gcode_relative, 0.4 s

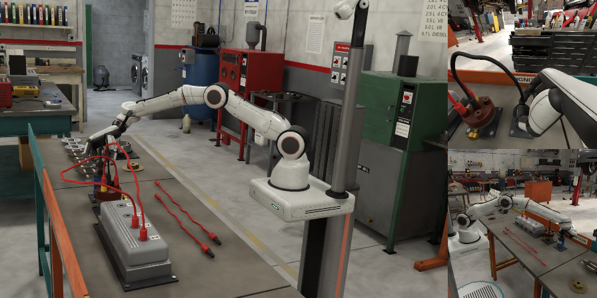R 740 -364 1016, 10 55 -83, 98 -18 0, 2, tips 24 49 154, 26 81 157, 9 64 89, -15 61 80, -31 59 72. Base. Camera 1099 1468 1622, -43 -86 -26, -90 43 6

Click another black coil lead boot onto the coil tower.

G91 G1 X-0.5 Y0.6 Z-10.7 A0.0 B0.0 C0.0 S0.0
